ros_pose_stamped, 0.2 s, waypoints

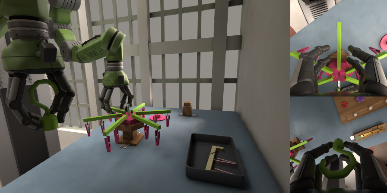R 488 -129 180, 0 0 -100, -9 -100 0, 24, tips 19 -20 147, 18 20 147, -18 9 143, -18 -10 144. L 386 168 104, -5 1 -100, 27 96 0, 45, tips 19 31 147, 18 -30 146, -18 -30 146, -18 30 146. Base. Camera 837 -264 283, -57 79 -21, 81 58 -5
right_pose: {position: {x: 0.4876, y: -0.1287, z: 0.1799}, orientation: {x: 0.999, y: -0.047, z: -0.002, w: 0.002}}
right_gripper: {position: 0.0241}
right_thumb: {thumb_x: 0.0185, thumb_y: -0.0202, thumb_z: 0.1468}
right_index: {index_x: 0.0184, index_y: 0.0199, index_z: 0.1467}
right_middle: {middle_x: -0.0184, middle_y: 0.0094, middle_z: 0.1432}
right_ring: {ring_x: -0.0184, ring_y: -0.0101, ring_z: 0.1437}
left_pose: {position: {x: 0.3860, y: 0.1678, z: 0.1044}, orientation: {x: -0.137, y: -0.990, z: -0.001, w: 0.025}}
left_gripper: {position: 0.0449}
left_thumb: {thumb_x: 0.0186, thumb_y: 0.0305, thumb_z: 0.1466}
left_index: {index_x: 0.0184, index_y: -0.0304, index_z: 0.1464}
left_middle: {middle_x: -0.0184, middle_y: -0.0301, middle_z: 0.1465}
left_ring: {ring_x: -0.0184, ring_y: 0.0302, ring_z: 0.1463}
base: {forward: 0.0000, left: 0.0000, turn_left: 0.000}

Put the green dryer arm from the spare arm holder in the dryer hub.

right_pose: {position: {x: 0.4878, y: -0.1289, z: 0.1798}, orientation: {x: 0.999, y: -0.047, z: -0.002, w: 0.002}}
right_gripper: {position: 0.0087}
right_thumb: {thumb_x: 0.0185, thumb_y: -0.0125, thumb_z: 0.1444}
right_index: {index_x: 0.0134, index_y: 0.0089, index_z: 0.1437}
right_middle: {middle_x: -0.0184, middle_y: 0.0095, middle_z: 0.1432}
right_ring: {ring_x: -0.0184, ring_y: -0.0103, ring_z: 0.1431}
left_pose: {position: {x: 0.3867, y: 0.1680, z: 0.1052}, orientation: {x: -0.137, y: -0.990, z: -0.001, w: 0.025}}
left_gripper: {position: 0.0454}
left_thumb: {thumb_x: 0.0186, thumb_y: 0.0309, thumb_z: 0.1468}
left_index: {index_x: 0.0184, index_y: -0.0311, index_z: 0.1467}
left_middle: {middle_x: -0.0184, middle_y: -0.0309, middle_z: 0.1467}
left_ring: {ring_x: -0.0184, ring_y: 0.0313, ring_z: 0.1465}
base: {forward: -0.0001, left: -0.0001, turn_left: 0.000}
